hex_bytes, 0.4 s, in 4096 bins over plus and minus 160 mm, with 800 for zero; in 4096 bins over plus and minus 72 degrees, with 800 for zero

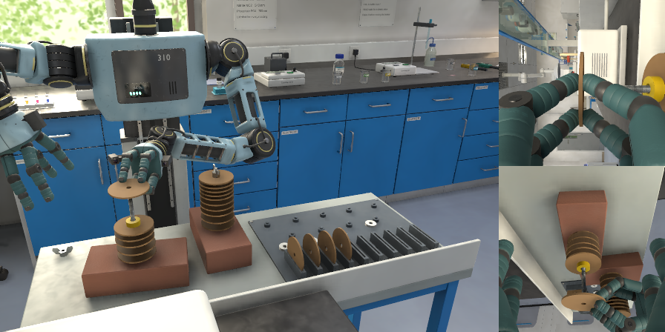R -363 310 653, 37 93 5, -14 0 99, 112, tips 19 -66 131, 19 66 131, -19 66 131, -19 -66 131. L -227 334 703, -3 0 -100, 0 100 0, 0, tips 18 6 131, 19 -8 131, -19 -7 131, -19 6 130. Base. Camera 534, 0 39 92, 100 0 0

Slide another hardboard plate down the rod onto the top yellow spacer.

8008008008008008000008008008008008008008008008008008008007FB8AB802800800800FFF800800800800800800800800800800800800800800800
